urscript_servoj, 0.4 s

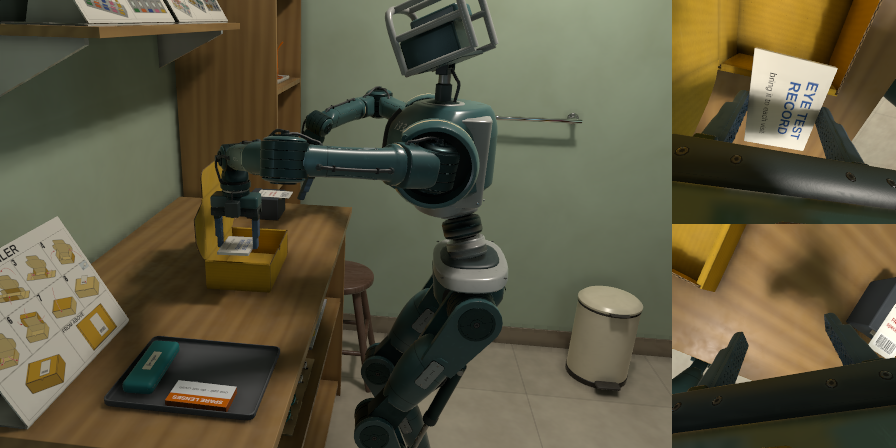R joints 100 64 -103 128 71 -76 21, 430 -246 167, 36 -1 -93, 66 -70 26, 86. L joints 98 30 -106 91 97 -78 -29, 491 125 133, -1 0 -100, -100 -3 1, 74. Torso joints 394. Base. Camera 111 1383 649, 11 -94 -34, -99 -12 2
servoj([1.7428, 1.1237, -1.7931, 2.2279, 1.2458, -1.3220, 0.3607]) # right
rq_move(56) # right
servoj([1.7066, 0.5248, -1.8465, 1.5880, 1.6959, -1.3692, -0.5030]) # left
rq_move(84) # left
set_torso([0.394])
set_base([0.000, 0.000, 0.0000])

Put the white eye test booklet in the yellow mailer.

servoj([1.6386, 0.2071, -1.8164, 1.3637, 1.6947, -1.3594, -0.4015]) # left
rq_move(98) # left
set_base([0.000, 0.000, 0.0001])
